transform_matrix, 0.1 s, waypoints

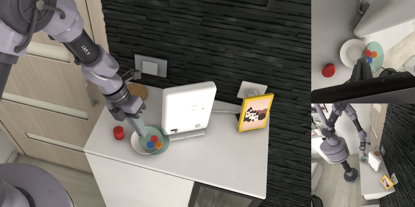R 403 -201 1235, -6 -42 -91, -24 -88 42, 4. Camera -47 -372 1988, 59 17 -79, 27 -96 0
matrix: 0.969 -0.239 -0.057 0.403 -0.240 -0.877 -0.416 -0.201 0.049 0.417 -0.908 1.235; gripper: 0.004

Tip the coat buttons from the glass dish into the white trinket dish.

matrix: 0.950 -0.309 -0.052 0.420 -0.308 -0.888 -0.342 -0.175 0.059 0.341 -0.938 1.238; gripper: 0.000
